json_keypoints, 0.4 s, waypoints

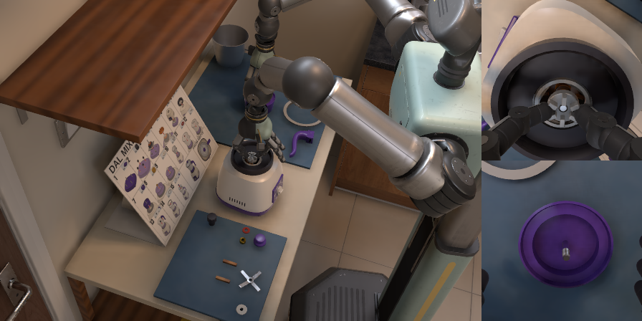R 486 -455 112, 0 0 -100, 39 92 0, 126, tips 0 -74 145, 23 73 147, 0 73 147, -23 73 147. L 476 -60 174, 0 0 -100, 98 20 0, 18, tips 0 20 144, 23 -84 143, 0 -15 145, -23 -88 140. Base. Camera 427 989 1291, 5 -67 -74, -99 -13 5
{"right": {"points": [486.6, -455.2, 231.7, 457.6, -522.2, 111.7, 514.5, -387.6, 111.8], "thumb": [0.0, -74.2, 144.9], "index": [23.0, 73.0, 147.0], "middle": [0.0, 72.8, 146.7], "ring": [-23.0, 72.9, 146.6]}, "left": {"points": [476.4, -60.1, 294.2, 494.5, -56.5, 174.2, 457.5, -64.1, 174.3], "thumb": [0.0, 20.2, 144.4], "index": [23.0, -84.1, 142.6], "middle": [0.0, -15.3, 145.4], "ring": [-23.0, -88.4, 140.4]}, "base": [0.0, 0.0, 0.000]}

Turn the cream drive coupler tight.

{"right": {"points": [486.3, -455.3, 232.0, 457.4, -522.2, 111.9, 514.3, -387.6, 112.0], "thumb": [0.0, -74.6, 144.7], "index": [23.0, 73.3, 146.9], "middle": [0.0, 72.9, 146.6], "ring": [-23.0, 72.8, 146.6]}, "left": {"points": [476.4, -58.7, 292.8, 485.5, -66.1, 172.9, 467.4, -51.9, 172.8], "thumb": [0.0, 8.4, 140.0], "index": [23.0, -84.0, 142.7], "middle": [0.0, -0.2, 139.0], "ring": [-23.0, -88.8, 140.3]}}
